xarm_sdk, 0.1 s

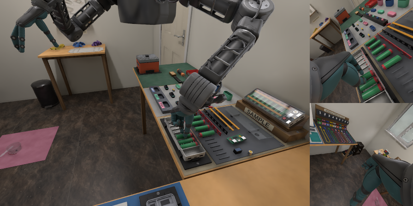R 529 -36 313, 0 0 -100, 100 0 0, 96, tips 15 -12 123, 21 106 124, 4 106 125, -13 107 122. L 284 508 41, 11 16 -98, 50 84 20, 4, tips 15 -33 125, 15 -60 126, 7 -44 73, -10 -40 65. Base. Camera 659 715 431, -61 -58 -53, -69 73 0
right.set_servo_cartesian([529.1, -36.0, 312.8, -180.0, 0.0, 90.0])
right.set_gripper_position(850)
right.move_thumb(14.9, -12.0, 123.1)
right.move_index(21.1, 105.6, 124.2)
right.move_middle(3.9, 106.3, 125.3)
right.move_ring(-12.5, 106.7, 121.6)
left.set_servo_cartesian([284.0, 508.0, 41.0, 168.7, 0.5, 149.3])
left.set_gripper_position(33)
left.move_thumb(15.0, -33.2, 124.6)
left.move_index(15.5, -60.1, 126.0)
left.move_middle(6.7, -43.7, 72.7)
left.move_ring(-9.6, -39.7, 64.9)
base.move(0.0, 0.0, 0.0)

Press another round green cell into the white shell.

right.set_servo_cartesian([529.0, -36.0, 312.6, -180.0, 0.0, 90.0])
left.set_servo_cartesian([283.6, 507.5, 43.0, 170.1, 0.4, 149.0])
left.set_gripper_position(0)
left.move_thumb(15.5, -38.7, 122.5)
left.move_index(16.5, -53.0, 123.4)
left.move_middle(6.6, -44.1, 73.9)
left.move_ring(-9.6, -39.9, 66.0)
base.move(0.1, 0.0, 0.0)
